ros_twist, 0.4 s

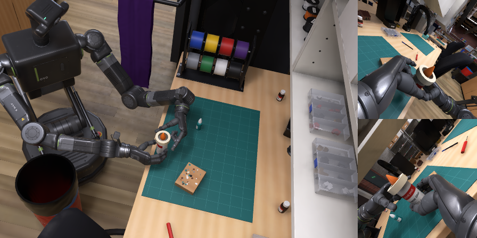R 678 258 851, -1 100 -5, 100 1 0, 39, tips 16 19 124, 21 73 125, 4 73 125, -12 73 121, -28 69 109. L 679 274 899, 10 -93 -36, -99 -11 1, 65, tips 15 8 124, 15 -101 125, 6 -44 74, -10 -40 66, -22 -39 60. Camera 1301 -210 2030, -47 41 -78, 54 83 11

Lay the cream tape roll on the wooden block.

right_twist: {linear: {x: 0.000, y: 0.000, z: 0.000}, angular: {x: 0.00, y: 0.00, z: 0.00}}
right_gripper: {position: 0.025}
right_thumb: {thumb_x: 0.000, thumb_y: 0.000, thumb_z: 0.000}
right_index: {index_x: 0.000, index_y: 0.000, index_z: 0.000}
right_middle: {middle_x: 0.000, middle_y: 0.000, middle_z: 0.000}
right_ring: {ring_x: 0.000, ring_y: 0.000, ring_z: 0.000}
right_little: {little_x: 0.000, little_y: 0.000, little_z: 0.000}
left_twist: {linear: {x: -0.014, y: 0.051, z: 0.064}, angular: {x: 0.51, y: 0.10, z: 0.17}}
left_gripper: {position: 0.065}
left_thumb: {thumb_x: 0.000, thumb_y: 0.000, thumb_z: 0.000}
left_index: {index_x: 0.000, index_y: 0.000, index_z: 0.000}
left_middle: {middle_x: 0.000, middle_y: 0.000, middle_z: 0.000}
left_ring: {ring_x: 0.000, ring_y: 0.000, ring_z: 0.000}
left_little: {little_x: 0.000, little_y: 0.000, little_z: 0.000}
